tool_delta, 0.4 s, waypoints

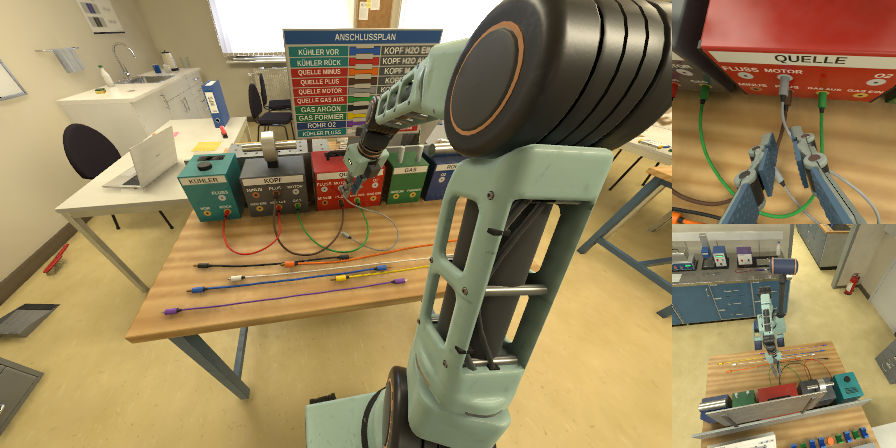R 48 392 614, -19 90 39, 88 -1 47, 20. Base. Head -9 41. Camera 546, 0 66 75, 100 0 0

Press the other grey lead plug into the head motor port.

R426501490515474459500 E501500
